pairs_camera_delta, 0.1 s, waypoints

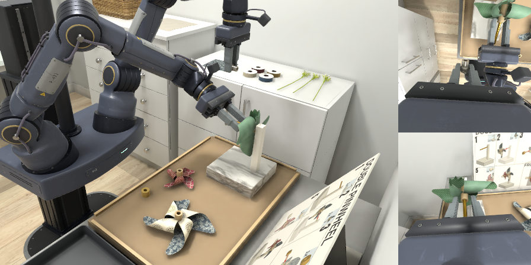R 113 -24 861, 70 67 -25, -61 39 -69, 30. L 93 -194 928, -3 86 51, -61 39 -69, 19. Base. Camera 600, 3 -86 -51

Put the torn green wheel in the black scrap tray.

R: position x=+0 y=+0 z=+0 rotation rx=+0.0 ry=-0.1 rz=+0.0 grip=-30 | L: position x=+0 y=+0 z=-1 rotation rx=+0.1 ry=-0.5 rz=+0.1 grip=-19 | base forward=+0 left=+0 turn_left=+0.0
